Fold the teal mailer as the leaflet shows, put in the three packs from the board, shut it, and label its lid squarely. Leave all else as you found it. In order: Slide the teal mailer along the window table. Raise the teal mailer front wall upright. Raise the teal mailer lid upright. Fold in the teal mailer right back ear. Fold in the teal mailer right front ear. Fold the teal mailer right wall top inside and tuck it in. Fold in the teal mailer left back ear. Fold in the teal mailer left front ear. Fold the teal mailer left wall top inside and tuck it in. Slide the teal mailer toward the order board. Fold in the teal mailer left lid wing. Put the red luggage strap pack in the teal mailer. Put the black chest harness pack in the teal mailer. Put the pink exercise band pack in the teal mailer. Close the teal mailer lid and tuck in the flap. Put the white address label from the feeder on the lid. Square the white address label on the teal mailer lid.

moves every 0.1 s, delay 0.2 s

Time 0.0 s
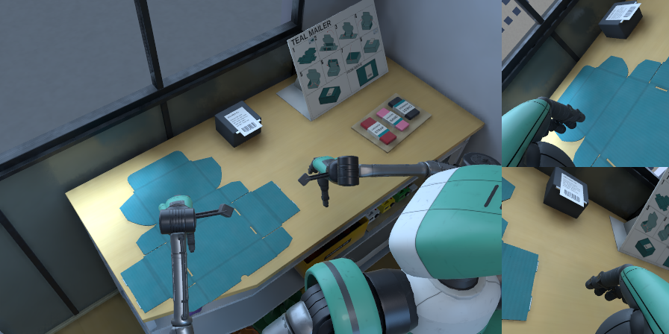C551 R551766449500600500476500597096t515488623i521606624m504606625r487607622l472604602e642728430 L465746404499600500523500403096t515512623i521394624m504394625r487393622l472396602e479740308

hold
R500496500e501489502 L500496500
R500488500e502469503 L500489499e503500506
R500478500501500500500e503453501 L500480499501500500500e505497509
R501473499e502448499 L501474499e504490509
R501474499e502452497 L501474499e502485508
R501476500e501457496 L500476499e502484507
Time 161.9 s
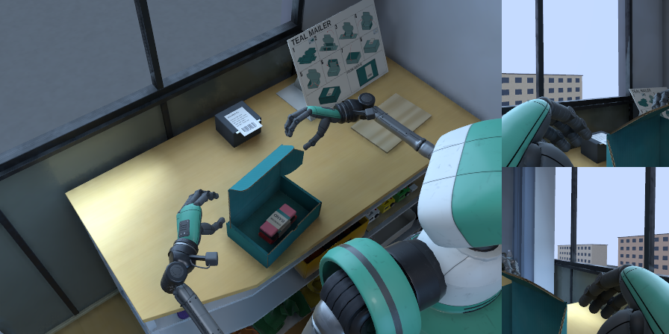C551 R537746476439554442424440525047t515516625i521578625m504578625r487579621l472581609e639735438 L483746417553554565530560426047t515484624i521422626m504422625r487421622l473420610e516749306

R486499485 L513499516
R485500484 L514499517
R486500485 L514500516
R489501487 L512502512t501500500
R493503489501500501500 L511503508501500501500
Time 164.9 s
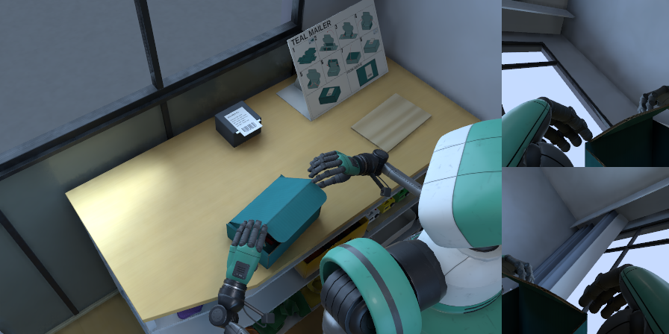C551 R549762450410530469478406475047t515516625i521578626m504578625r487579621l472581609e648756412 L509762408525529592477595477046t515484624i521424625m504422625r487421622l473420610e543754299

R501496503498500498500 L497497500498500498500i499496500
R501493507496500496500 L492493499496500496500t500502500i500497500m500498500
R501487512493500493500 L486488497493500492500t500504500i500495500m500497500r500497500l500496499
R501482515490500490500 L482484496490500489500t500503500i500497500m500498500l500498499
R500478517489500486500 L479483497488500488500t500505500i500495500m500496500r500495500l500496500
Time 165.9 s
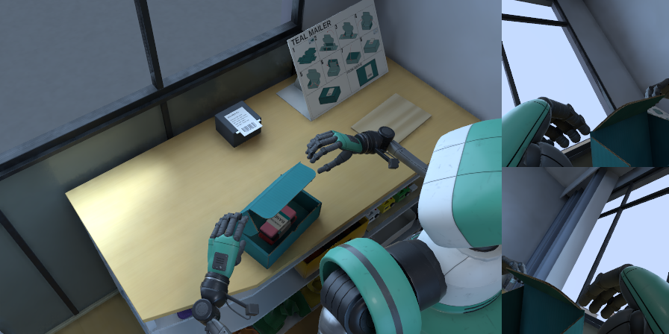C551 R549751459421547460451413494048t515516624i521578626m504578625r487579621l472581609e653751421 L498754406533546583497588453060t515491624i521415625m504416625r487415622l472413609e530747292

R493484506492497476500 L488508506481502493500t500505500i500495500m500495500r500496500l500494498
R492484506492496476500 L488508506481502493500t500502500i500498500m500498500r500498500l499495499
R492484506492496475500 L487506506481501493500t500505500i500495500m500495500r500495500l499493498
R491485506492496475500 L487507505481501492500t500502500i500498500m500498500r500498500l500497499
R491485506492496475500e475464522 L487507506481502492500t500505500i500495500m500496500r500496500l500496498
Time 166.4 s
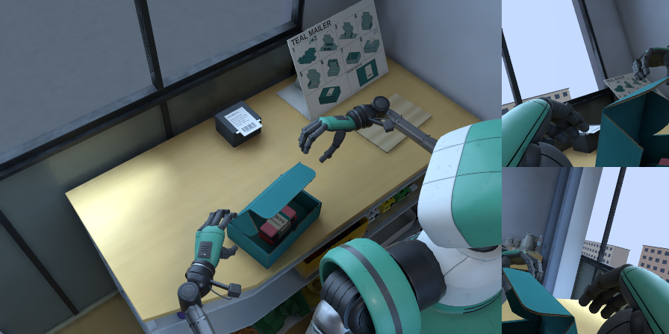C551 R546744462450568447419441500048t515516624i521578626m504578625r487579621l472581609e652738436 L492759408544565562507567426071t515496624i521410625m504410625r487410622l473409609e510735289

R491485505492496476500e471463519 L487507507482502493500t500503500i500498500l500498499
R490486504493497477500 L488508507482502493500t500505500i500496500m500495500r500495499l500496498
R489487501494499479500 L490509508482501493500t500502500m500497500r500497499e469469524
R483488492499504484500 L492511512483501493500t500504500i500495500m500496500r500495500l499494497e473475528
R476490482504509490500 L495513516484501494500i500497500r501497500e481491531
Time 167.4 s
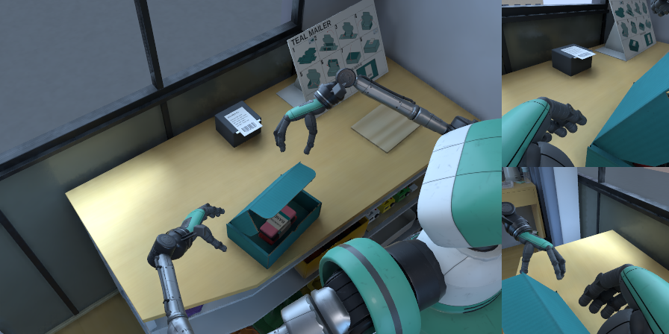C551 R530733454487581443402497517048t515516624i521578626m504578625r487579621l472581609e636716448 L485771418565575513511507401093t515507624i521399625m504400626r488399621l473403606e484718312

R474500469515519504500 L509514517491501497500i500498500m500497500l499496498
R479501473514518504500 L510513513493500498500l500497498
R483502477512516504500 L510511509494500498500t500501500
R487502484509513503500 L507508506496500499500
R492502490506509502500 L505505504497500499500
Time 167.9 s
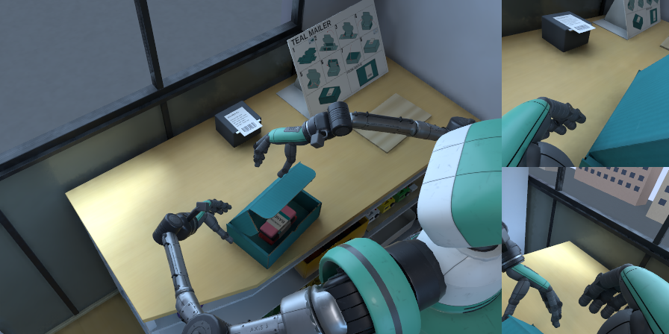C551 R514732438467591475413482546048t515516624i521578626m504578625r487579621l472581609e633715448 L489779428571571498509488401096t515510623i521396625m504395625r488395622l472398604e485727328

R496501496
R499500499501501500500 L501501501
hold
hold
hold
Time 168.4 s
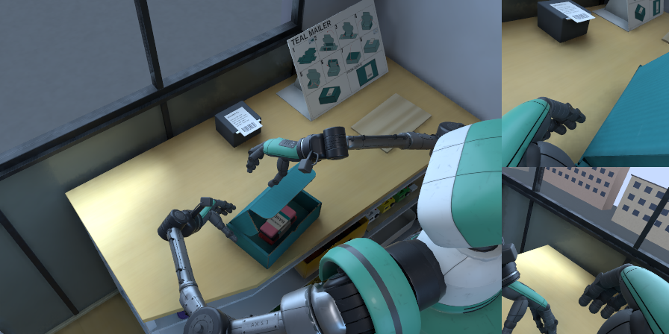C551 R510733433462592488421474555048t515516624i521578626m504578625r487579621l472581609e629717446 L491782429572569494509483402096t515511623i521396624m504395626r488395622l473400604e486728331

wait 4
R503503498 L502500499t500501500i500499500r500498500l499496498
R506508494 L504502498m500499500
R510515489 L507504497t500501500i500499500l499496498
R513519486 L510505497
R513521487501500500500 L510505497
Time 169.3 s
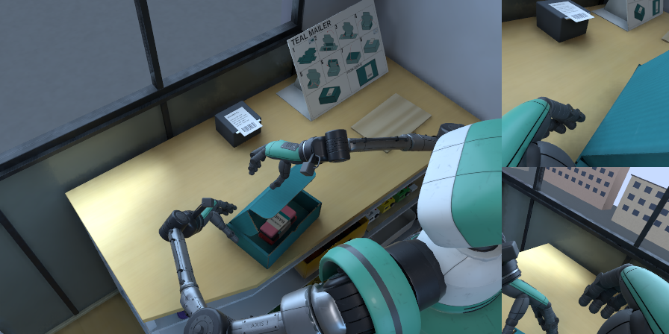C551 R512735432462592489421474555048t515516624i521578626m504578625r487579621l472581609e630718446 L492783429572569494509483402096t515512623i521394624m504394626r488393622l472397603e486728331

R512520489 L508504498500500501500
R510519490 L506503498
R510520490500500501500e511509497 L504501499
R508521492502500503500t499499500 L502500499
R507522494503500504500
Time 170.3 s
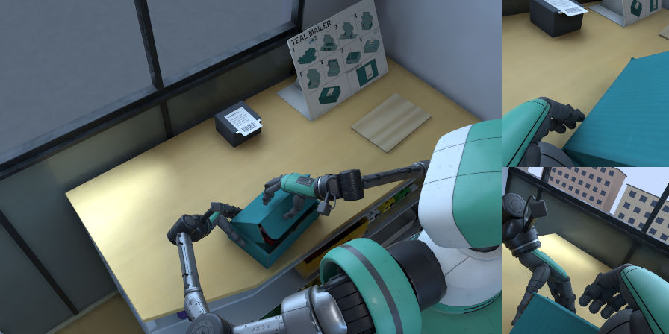C551 R520756424458591491422469555050t515513624i521578626m504578625r487579621l472581609e641731441 L497785428571570494509483402096t515512623i521394624m504394626r488393622l472395602e486728328

R499523502501500501500t499503500e503507495
R501519500502500502500t499504500
R501513500502500502500t499505500
R500507500501500502500t498506500 Li500502501
Li500503501
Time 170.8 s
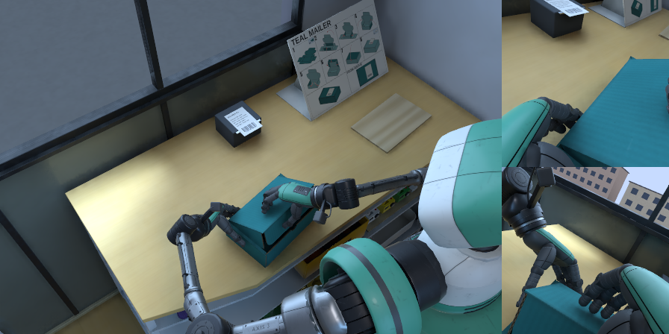C551 R520766424460591491421471554051t516512624i521578626m504578625r487579621l472581609e641734439 L497785428571570495509483402096t515512623i521393624m504394626r488393622l472395602e486728328

Rt499504500i500499500r500498500l500498500
Rt500507499i500496499m500498499r500494500l500494500 Li501504501
Rt500508499
Rr500498500 Li501504502
hold
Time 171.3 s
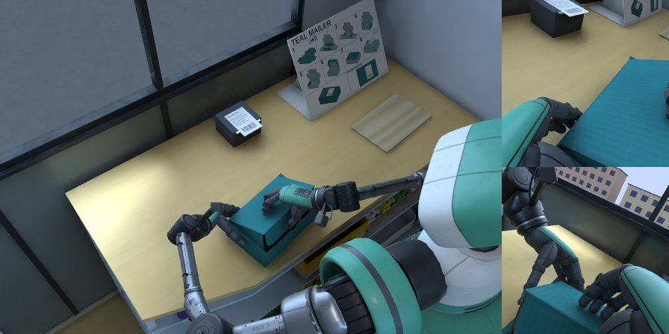C551 R520768424458590491422469554049t516513624i521576625m504578625r487577622l472577609e642735438 L497785428571570495509483402096t515512623i521393623m504394626r488393622l472395602e486728328

Li501505502
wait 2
R499501501t500506499r500499500 Li501505502
R500504502502501503500t500506500 Li500506502
R501508501504501505500t500504500
R503512499505501506500t500501500r500499500
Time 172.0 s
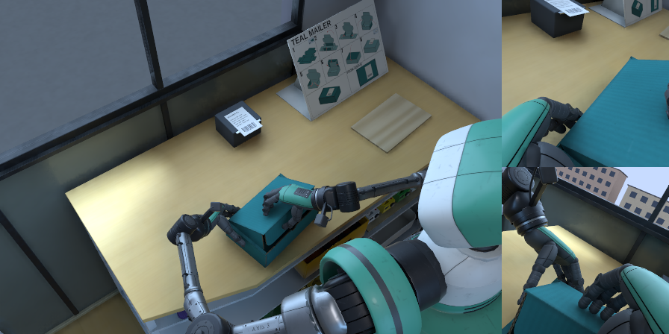C551 R520768424458590492422468554048t516513624i521574625m504577624r487576622l472575609e642735438 L497785428571570495509483402096t515512623i521393624m504394626r488393622l472395602e486728328

R504514498505501506500t499500500m500501500r500501500
R504512497502501502500t499499500i500502500m500502500r500502500l500502500 Li501506502
R503508497500502496500t499502500i500501500m500501500r500501500l500501500
R502504498498503492500t499502500i500502500m500501500l500502500
R501502498497503490500t499499500i500503500m500502500r500502500l500503500
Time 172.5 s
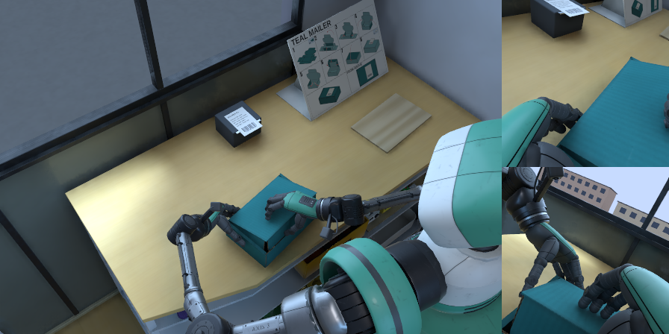C551 R521773423451587498425460553053t517509624i521575625m504579624r487579621l472576609e646741433 L497785428571570495509483402096t515512623i521394624m504394626r488393622l472395602e486728328

R501501498497502490500t499495500i500510501m500508501r500509500l500511500
R502501498497502490500t500498500i500506501m500504501r500506500l501506500
R502501498497501491500t500495500i500509500m499509501r500510500l501508500e489492506
R502501498497501493500t500499500i500504500m499505501r500502500l500505500 Li500504501
R502502498497501493500t500495500i500508500m499509500r500505500l499508498
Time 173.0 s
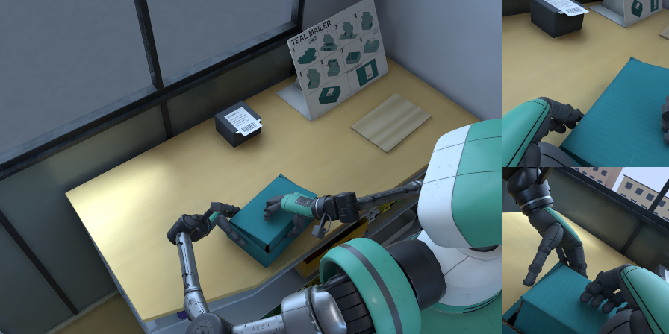C551 R522774422464593497423472557063t515507624i521583626m504586625r488586622l473585609e641739435 L497785428571570495509483402096t515512623i521395624m504394626r488393622l472395602e486728328

R502501498497500494500t500498500i500503500m499504500r500501500l499503499
R502502498497500495500t500494500i500506500m500507500r500506500l500506498
R503504498497500496500t500497500i500503500m500504500r500503500l500505498 Li500504501
R504507497t500495500i500505500m500505500r500506500l499507497 Li500505501
R503508497 Li500506501
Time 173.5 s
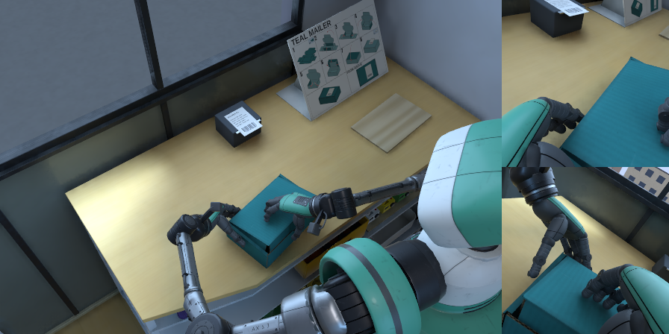C551 R524774421475596493420484558078t515501624i521592626m504597625r488594622l473592608e638736437 L497785428571570494509483402096t515512623i521396625m504394626r488393622l472395602e486728328

R503511498m500501501 Li500506502
R502512499 Li500507502
R502511499m500498501r500499500 Li500508502
R501507500m500497501r500498500 Li500508502
R500504500 Li500508502
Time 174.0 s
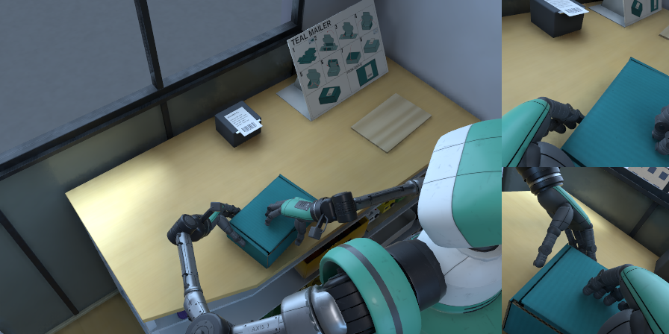C551 R525778419476597492420485558085t515498624i521595626m504600625r488598622l473594608e639738436 L497785428571570495509483402096t515512623i521398625m504394626r488393622l472395602e486728328

Rm499497501 Li500507502
Rm499497501
Rm499496500
Li501505501
Rm499496500
Rm498497501 Li501502500
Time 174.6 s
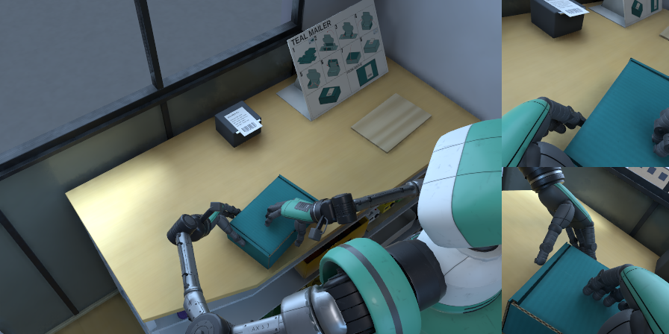C551 R525779419475597492420484558084t515497624i521595626m505598625r488597622l473594607e639738435 L497785428571570495509483402096t515512623i521402626m504394626r488393622l472395602e486728328

Li500502500
Li500501500
Rm499496501 Li500503501
L500500500i500502501
Li500503501
Li500502500
Li500501500
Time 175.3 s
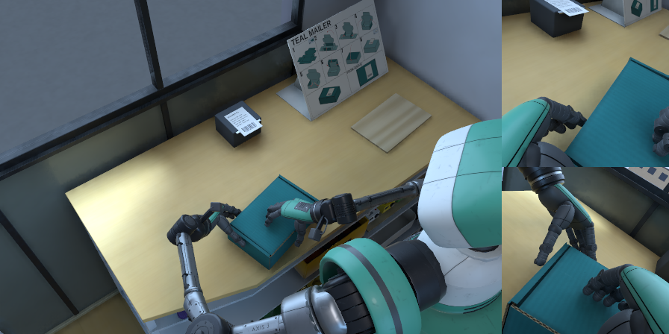C551 R525779419475597492420484558084t515497624i521595626m504597625r488597622l473594607e639738435 L497785428571570494509483402096t515512623i521402626m504394626r488393622l472395602e486728328

hold
hold
Rm499496500 Li500501500
hold
hold
Rm499495501
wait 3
Li500502500
hold
hold
R501503500499501498500m499495500 Li500502501
Li500503501
Li500504501
hold
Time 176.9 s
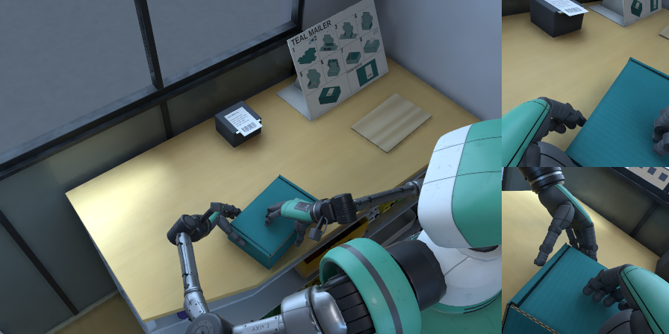C551 R525779419475597492420484558084t515497624i521595626m504596625r488597622l473594607e639738435 L497785428571570494509483402096t515512623i521402626m504394626r488393622l472395602e486729328

hold
R502498501 L500495500
R503492501t500501500m499497501r500499500l500502499 L499489500t500499501i500508502m500502500r500502500l500501501
R505481504m499498500e502490508 L497479501
R509473508t500502500i500498500m501500500r500498500l500501500e506486512 L496473502t500498501i500501501r500503500l500502501
R519472516499500499500t500504501 L498472506500501502500t500496501i500495499m501500500r500506500l500505502
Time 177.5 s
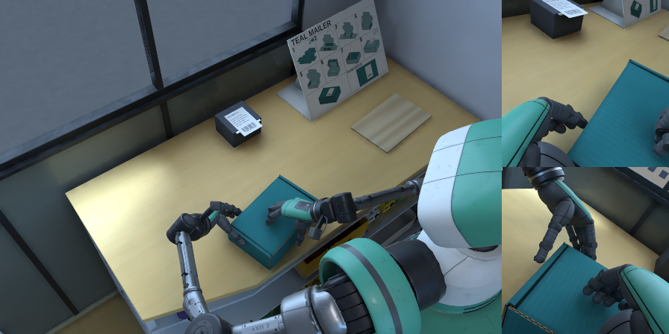C551 R526778420477597492420486559082t515498624i521595626m503593625r488596622l473594607e639738435 L496783428571570494509483402096t515512623i521405627m504394626r488394622l472396602e486728328

R530476524t500502500r500498500l499501500 L501476510500502504500t500490503i500496499m500502500l500504502
R539480531499500499500t500503500i500499500m500499500r500498500 L505480514500503505500t500489503i500500499m500503500
R545484536499500498500t500510501i500495501m500497500r500497500l500498501 L509484516501503505500t500496500i500494498m500504500r500503500l500498500
R548488538t499500500i499500500m500499500e552476507 L512487518501503505500m500505500l500502501
R548490538499500499500t500508500i500495500m500497500r500497500l500498501e553474503 L514489518501503505500i501495497m500505500r500505500l500502501
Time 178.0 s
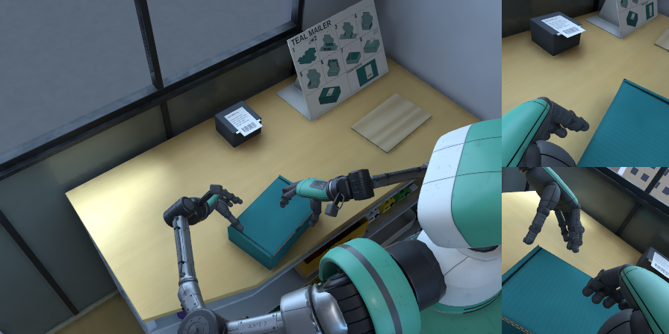C551 R535766427478597491420487559077t516501625i521594626m504593625r488594621l473595607e651730442 L496771431568573493508484402088t515505625i521408628m504396625r488400622l472401605e484724330

R548492539t500497499i500501499m500499500e553474497 L515491519500503505500t500499499i501500498m500505500l500504502
R548493539499501500500t500500499r500497500l500498501e551474491 L516492519500503505500t500496500i500504498m500505500r500505500l500503501
R549493539t500511499i500494500m500495499 L517492519500503504500t500495500i500501499m500505500
R549494539499501500500t500501500i500498500m500499500r500498500l500498501 L518492519501503504500t500495500i500504500m500505500r500505500l500503501
R550495539500501501500t500507500i500494500m500497500 L518493519500503504500t500496500i500504500m500505500l500503501
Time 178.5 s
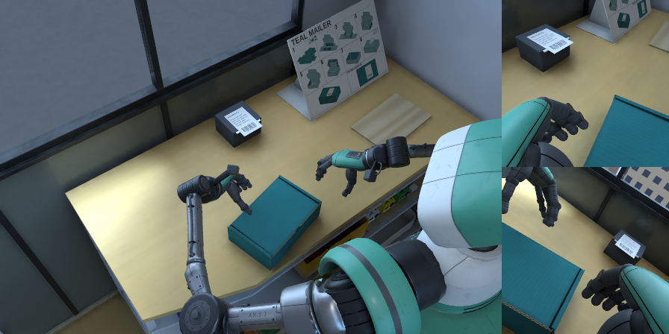C551 R562761449479597490420489560070t515506625i521591625m504590625r488590621l473592608e678717442 L503765441560579490503485401080t515501624i521407626m504405625r488406621l472405607e484724338

R549494539t500495500i500499500r500498500l500498500 L517492519500502504500t500495500m500501500r500504500l500504502
R548495538501501502500 L517493518500503503500t500484500i500508500m500504500
R545495537t500497500 L516493517500503503500t500497500i500503500m500504500r500503500l500503501
R541496533500501502500t500499500l499501500 L515494515500503503500t500495500i500504500
R535496528500501502500l499501500 L513495513500502502500t500505500i500499500m500502500
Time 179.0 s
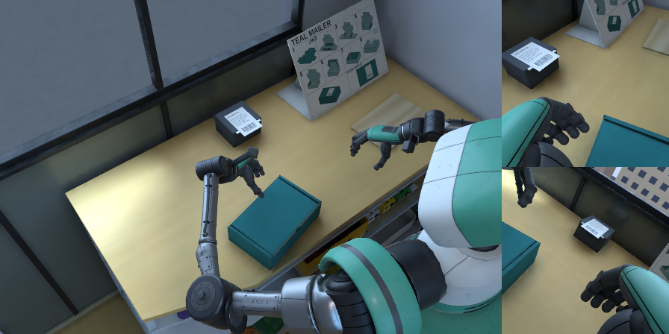C551 R588758469477597490422487561062t515509624i521586625m504586625r488587621l473586610e698704432 L511762451554583487499485401065t515492625i521413625m504410625r488412621l472410609e486725348

R526498520501501501500 L509496509500501501500
R516498513l499502499 L505497506500501501500e500497506
R507499506500500500500 L502499502
hold
hold
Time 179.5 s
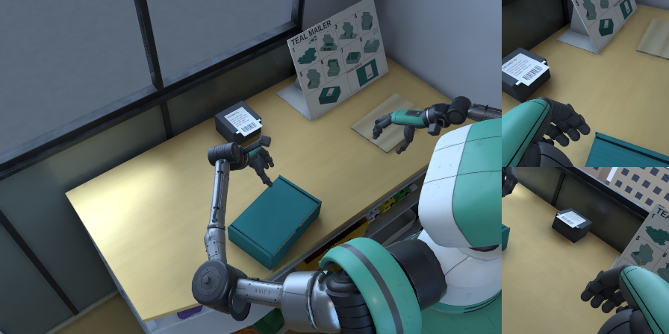C551 R603756482474596492423485562063t515508624i521586625m504586625r488587621l473586610e705699426 L517759456551585485496485401062t515491625i521415626m504414625r488414621l472412610e488725356

R500500499l500501500 L500500500
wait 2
Rl500502499
R500500499
hold
Rl500501500
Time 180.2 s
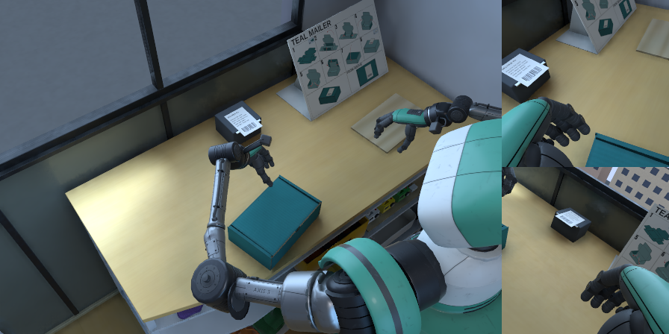C551 R604756483474596492423485562063t515508624i521586625m504586625r488587621l473586610e705699426 L517759457550585485496485401062t515492625i521415626m504414625r488414621l472412610e488724356

Rl500501500
hold
Rl499502499 B500501504
B501504514
B501509529
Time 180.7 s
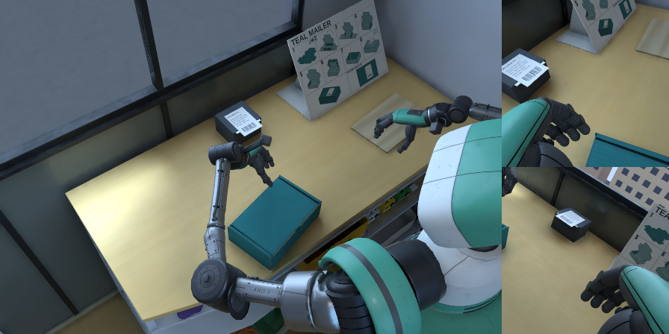C551 R604756483474596491423485562063t515508624i521586625m504586625r488587621l474585610e705699426 L517759457550585485496485401062t515492625i521415626m504414625r488414621l472412610e488724356

Rl500501500 B501513544
Rl499505498 B501517557
B501520566
B501522572
Rl499501500 B501522575
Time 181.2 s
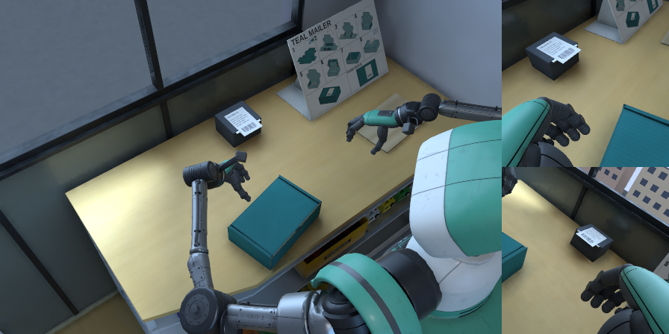C551 R580756479475596488415485550063t515508624i521586625m504586625r488587621l474584610e691699436 L497760441552585492510485402062t515492625i521415626m504414625r488414621l472412610e483724341

B502522574
B502520568
Rl500502499 B501517559
Rl500502499 B501514547
B501510534
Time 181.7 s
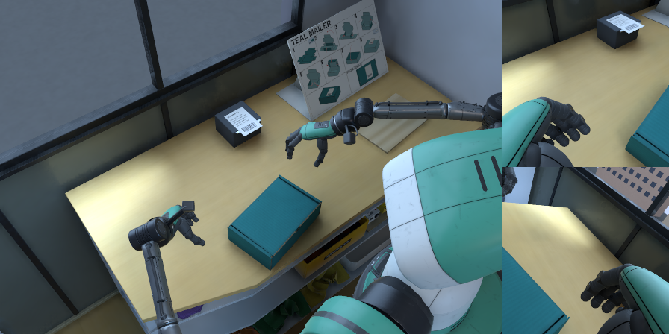C551 R537756465480596482405485527063t515508624i521586625m504586625r488587621l473585610e655699451 L467760407553585506535485408062t515492625i521415626m504414625r488414621l472412610e480724306

Rl500501500 B501505518
Rl500501500
hold
Rl499502499
hold
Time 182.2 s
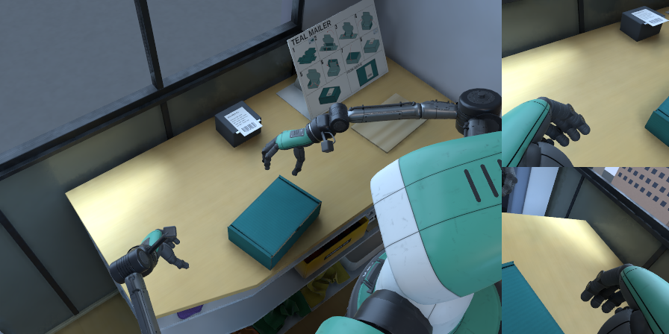C551 R525756458481596481403485519063t515508624i521586625m504586625r488587621l474585610e640699455 L460760394552585510543485411062t515492625i521415626m504414625r488414621l472412610e481724291

Rl499503499
Rl500501500
Rl500501500
hold
Rl499502499
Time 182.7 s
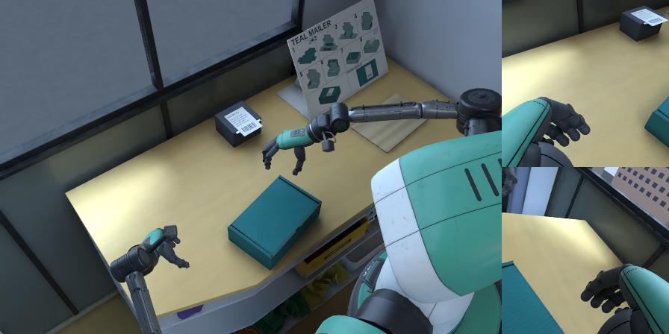C551 R525756458481596480403485519063t515508624i521586625m504586625r488587621l474584611e640699455 L460760394552585510542485411062t515492625i521415626m504414625r488414621l472412610e481724291

hold
hold
R495498499501499502500l500501500
R486496498502497506500l499505498
R473492497504495511500
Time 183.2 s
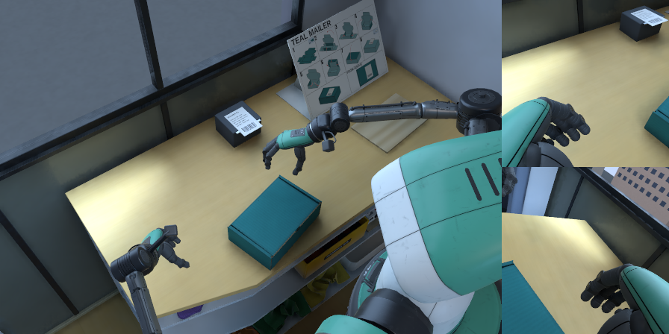C551 R525756458481596480403485519063t515508624i521586625m504586625r488587621l474583611e640699455 L460760394552585510542485411062t515492625i521415626m504414625r488414621l472412610e481724291

R461488495506494517500e481521503
R451483495508494523500e479532500
R447480497509496528500e476539497
R448476504510500532500e476546491
R455476513510506533500e477551485
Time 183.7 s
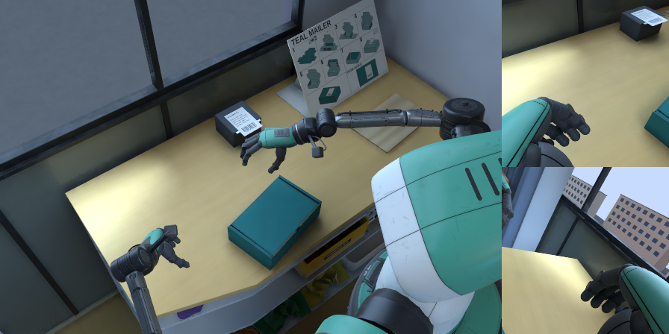C551 R505750456456589487410456507063t515508624i521586625m504586625r488587621l474584611e633707456 L460759394552585510543485411062t515492625i521415626m504414625r488414621l472412610e481724291

R467480527509514533500e481553476
R483490541508522530500e485554468
R502505554507530525500e490553461
R521521559506534519500e495550456
R538536561504537511500
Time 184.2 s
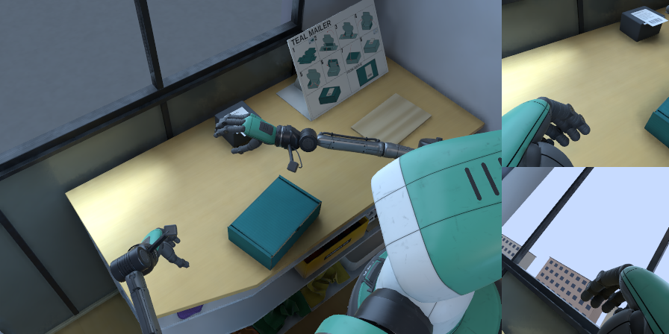C551 R486739470416553514448415511063t515508624i521586625m504586625r488587621l474584611e622732447 L460759394552585510543485411062t515492625i521415626m504414625r488414621l472412610e481724291

R549546555503536505500
R554550544501533500500e502527458
R550545531500527498500e502521463
R540536520500520497500
R524521511500512497500
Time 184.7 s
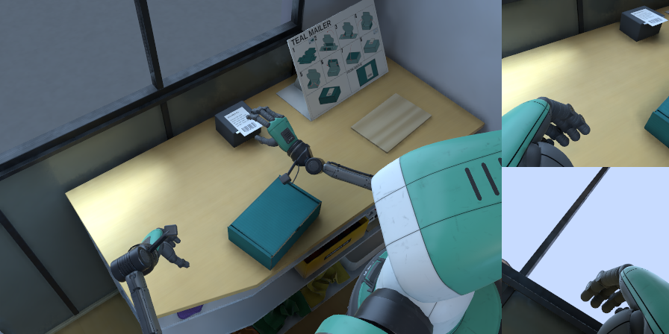C551 R506756497431540560471408528063t515508624i521586625m504586625r488587621l474584611e622752426 L460759394552585510542485411062t515492625i521415626m504414625r488414621l472412610e481724291

R510508504
R502501500
R500500500500501500500
hold
Rt500501500r500498500 Lt500498500i500503500m500503500r500503500l500502500
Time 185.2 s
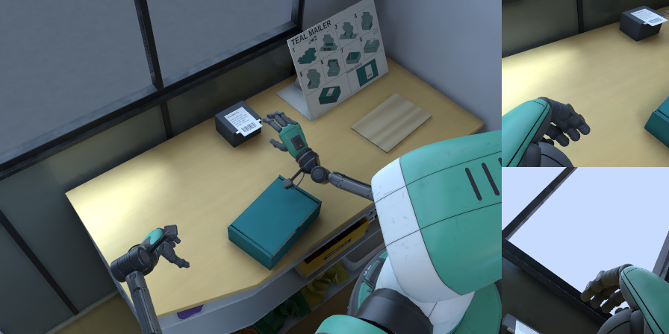C551 R518767503445543572474409534063t515508624i521586625m504586625r488587621l474584611e623756418 L460760394552585510542485411062t515492625i521415626m504414625r488414621l472412610e481724291

R499502502t500505500i500497500m500499500l499503499 Li500502500m500501500
R497505503t500502500m500497500r500497500l499504499 Lt500493500i500504500m500502500r500505500l500505500
R494509505t500503500i500498500m500499500l499502499 Lt500496500i500503500m500504500
R493512506t500507500i500496500m500497500r500498500l499500499 Lt500496500i500505500m500505500r499505500l500503500
R492513507501500500500t500501500i500499500m500499500l499500499 Lt500497500i500504500m500505500l500503500
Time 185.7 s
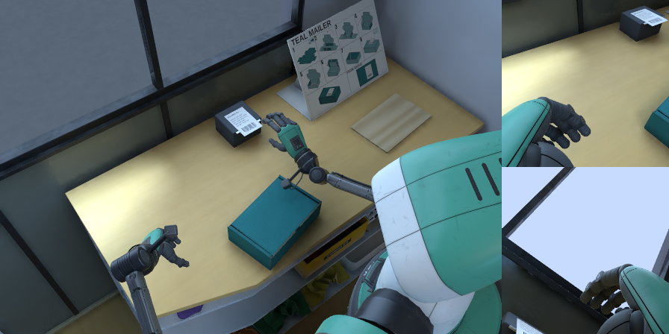C551 R517768504445542572475409534058t515511624i521584625m504585625r488585621l474584611e621756419 L460759394552585510542485411058t515489625i521417626m504416625r488417621l472415610e481724291

R492513506t500505500i500497500m500498500r500497500l499500498 Lt500496500i500505500m500505500r500505500l500503500
R492513506t500498500i500499500m500497500l499501498 Li500504500m500505500r500504500l500503500
R493513507t500501500i500497500r500497500l499505498 Lt500496500i500505500m500505500r500505500l500503500
R492511507t500502500i500499500m500499500r500497500l499500499 Lt500496500i500504500m500505500r500504500l500503500
R492509508t500507499i500496500m500499500r500495500l500494500 Lt500496500i500506500m500505500r500505500l500503500
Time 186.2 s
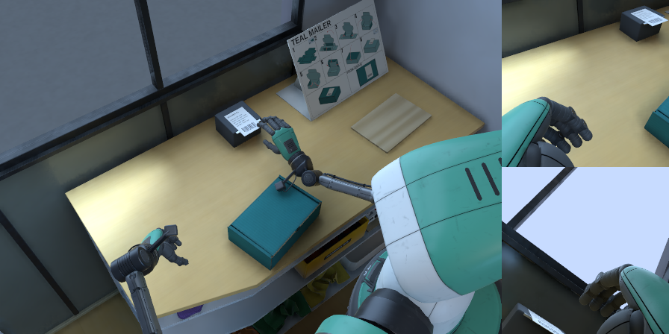C551 R512775508445542573475409533051t515515625i521580625m504581625r488581621l473582610e615754423 L460760394552585510542485411044t515483625i521425626m504424626r487424622l472421610e481724291

R492507509t500503500i500496500m500495500l500495500 Lt500495500m500505500r500504500l500503500
R492505510t500504500i500495500r500495500l500495500 Lt500495500i500506500m500506500r500505500l500504500
R492503511i500495500m500495500l500496500 Lt499495500r500504500
R492503510t500503500i500495500m500495500r499495500l500495500 Lt499494500i500505500m500506500r500505500l500504500
R494502509t499504500i500496500m500495500l500495500 Lt500494500m500504500r500504500l500504500
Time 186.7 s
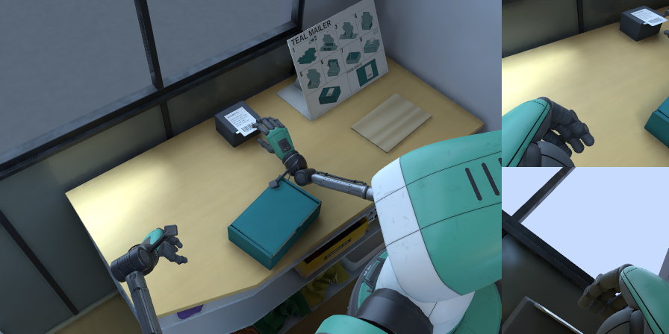C551 R509779512445542573475409533042t515519624i521576626m504577625r488576622l473579609e608752427 L460760394552585510542485411031t516477625i521431626m504431626r487431622l472426610e481724291

R495501506i500494500m500495500r500495500l500495500 Lt500496499i500503499m500502499r500505500l500508500
R496500505t500504500m500495500r500496500l500495500 Lt501492498i500505499m500503499r500504500l500508500
R497500504t500501500i500499500m500499500 Lt500499500i500501500m500501500l501504500
R498499504t501506499i500497499m500498499 Lt500497499i500501500m500501500l501502499
R499499502t500502500i500499500m500498500 Lt500494498i500502499m500501499
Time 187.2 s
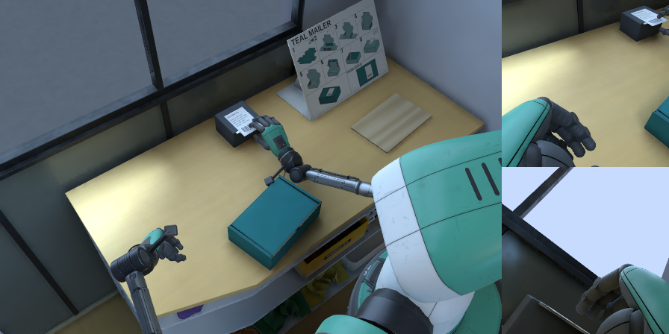C551 R505780516445542573475409533029t515525624i521567626m504569625r487568622l473570609e602750429 L460760394552585510542485411014t515467624i521439625m504438625r487438622l472436610e481724291

Rt500503500i500498500m500499500 Lt500501500i500499500m499500500l500501500
Rt500505499i500497500m500498500 Lt500498500i500501500m500501500
R500500500t500499500i500499500m499500500 Lt500496499i500503500m500501500
Rt500504500i500495500m500495500r500495500l500495500 Lt501492498i500505499m500502499
Lt500503501i500500501m500501500
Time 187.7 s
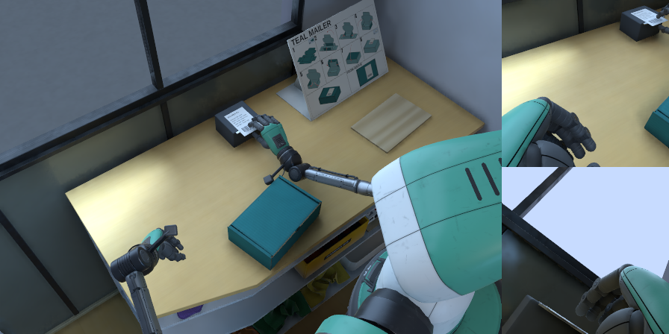C551 R505780517445542573475409533021t515530624i521564625m504567625r487568621l473569609e601749430 L460760394552585510542485411012t515465623i521439625m504438625r487439622l473437609e481724291

Ri500495500m500495500r500495500l500495500 Lt500503501i500498500
Rt500503500i500495500m500495500r500495500l500495500 Lt499507502i500497501m500498501
Rt500503500i500495500m500495500r500495500l500495500 Lt499503501m500500501
Rt500503500i500495500m500495500r500495500l500495500
Rt500503500i500495500m500495500r500495500l500495500
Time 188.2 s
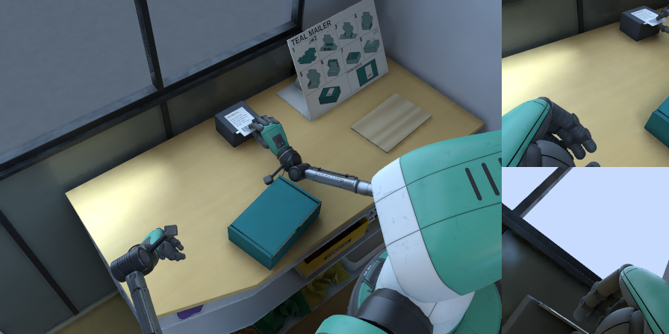C551 R505780517445542573475409533011t515533624i521558625m504560625r487561622l473562609e600749430 L460760394552585510542485411011t515466624i521440625m504439625r487439622l473437609e481724291

Rt499504500i500495500m500495500r500495500l500495500
Ri500496500m500495500r500495500l500495500
Rt500504500m500495500r500496500l500496500
Rt500502499i500497499m500500499r500494500l500494500
Rt501507498i500495498m500500499
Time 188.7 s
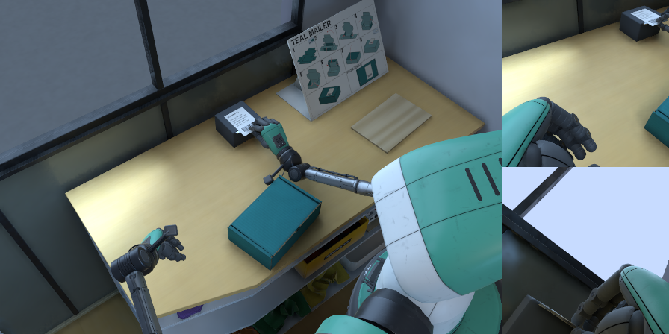C551 R505780517445542573475409533001t515537624i521552626m504553625r487553622l473555609e600749430 L460760394552585510542485411013t515467624i521439625m504440626r487439622l473437609e481724291

Rt501511496i500493497m500499498
hold
Rt501512496i499493497m500498499r501497499
hold
hold
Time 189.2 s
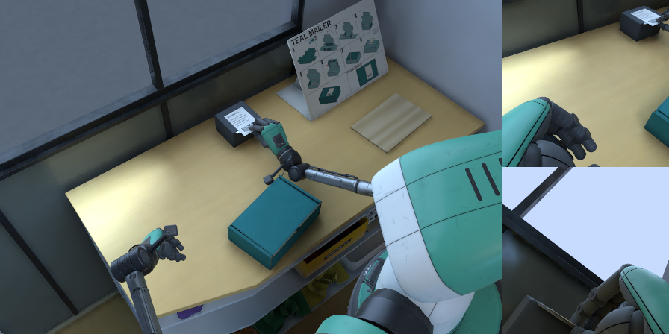C551 R505780517445542573475409533000t515538624i522551625m504552624r487549622l473549609e600749430 L460760394552585510542485411013t515467624i521439625m504440626r487439622l473437609e481724291

R500495500
R501489499r501497498
R502479497m500499500
R504471495501500501500
R505465493503500502500t501509497m500498499r499500500
R507465490504499503500t501508497m500497499r500501500e519504496 L502499501m500501500r500501500l500501500
